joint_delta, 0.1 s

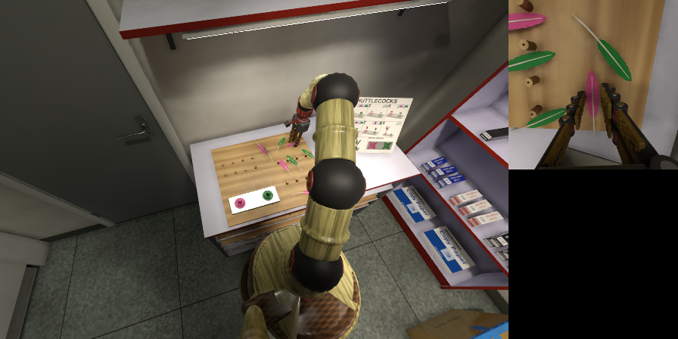R joints 28 38 27 71 3 45 59, 631 -308 33, 0 4 -100, 100 2 0, 27. Torso joints 245. Camera 43 163 902, 49 -18 -85, -35 -94 0

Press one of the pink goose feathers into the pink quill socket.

R500501500499500502499490
